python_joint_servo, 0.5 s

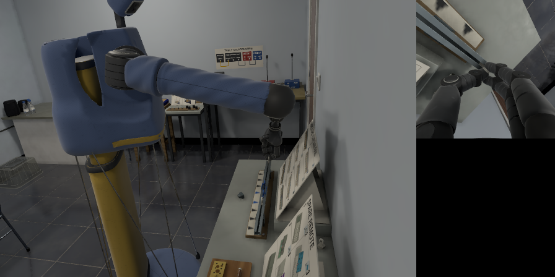R joints 77 25 -99 97 -64 -6 51, 695 44 77, -7 26 -96, -31 91 27, 0, tips 0 -5 174, 15 7 177, -15 3 176. Torso joints 827. Base. Camera 287 -1400 798, 6 93 -37, 99 -10 -10
arm.servo_j([1.335, 0.436, -1.723, 1.700, -1.121, -0.097, 0.886])
arm.gripper.move(0.000)
arm.move_thumb(0.000, -0.005, 0.174)
arm.move_index(0.015, 0.007, 0.177)
arm.move_middle(-0.015, 0.003, 0.176)
torso.move(0.827)
base.move(0.000, 0.000, 0.000)

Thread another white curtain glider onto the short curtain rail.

arm.servo_j([1.355, 0.392, -1.739, 1.666, -1.188, -0.080, 0.919])
arm.move_thumb(0.000, 0.015, 0.161)
arm.move_index(0.015, -0.012, 0.167)
arm.move_middle(-0.015, -0.012, 0.168)
